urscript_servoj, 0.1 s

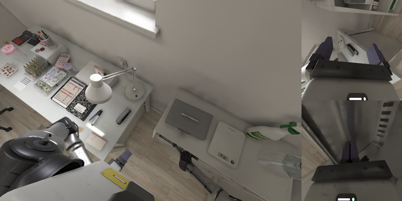R joints 16 36 -88 81 -30 -50 21, 326 -227 690, 64 -3 -76, 76 -3 64, 2. L joints 5 39 -115 129 -66 -97 4, 78 116 934, 80 -16 -57, -56 11 -82, 94. Torso joints 511. Base. Camera 209 27 1634, 32 17 -93, 48 -88 0
servoj([0.2872, 0.6298, -1.5334, 1.4114, -0.5230, -0.8686, 0.3635]) # right
rq_move(251) # right
servoj([0.0846, 0.6832, -2.0068, 2.2464, -1.1477, -1.6966, 0.0727]) # left
rq_move(0) # left
set_torso([0.511])
set_base([0.000, 0.000, 0.0000])

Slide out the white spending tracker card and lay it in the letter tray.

servoj([0.2915, 0.6322, -1.5326, 1.4175, -0.5152, -0.8697, 0.3563]) # right
rq_move(221) # right
